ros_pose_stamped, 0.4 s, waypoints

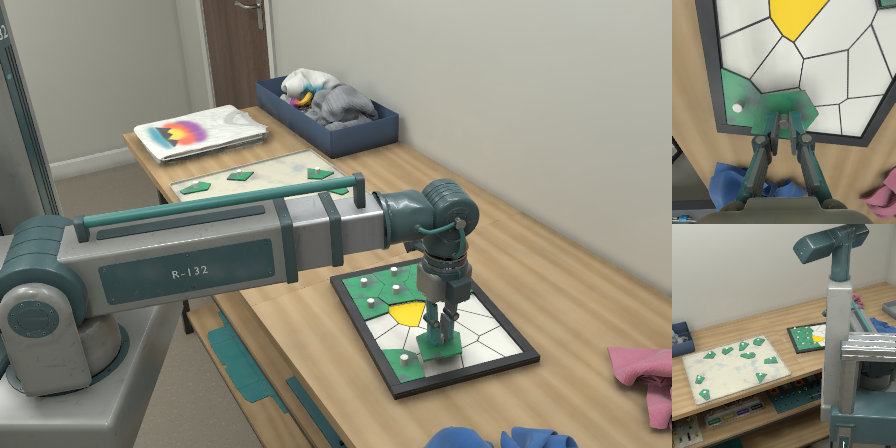R 582 137 63, 0 1 -100, 88 48 0, 12. Base. Camera 452 -683 743, -3 87 -50, 100 2 -3
pose: {position: {x: 0.5820, y: 0.1369, z: 0.0632}, orientation: {x: -0.511, y: -0.859, z: -0.002, w: 0.004}}
gripper: {position: 0.0118}
base: {forward: 0.0000, left: 0.0000, turn_left: 0.000}

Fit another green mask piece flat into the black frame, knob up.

pose: {position: {x: 0.5872, y: 0.1307, z: 0.0602}, orientation: {x: -0.493, y: -0.870, z: 0.001, w: 0.002}}
gripper: {position: 0.0000}
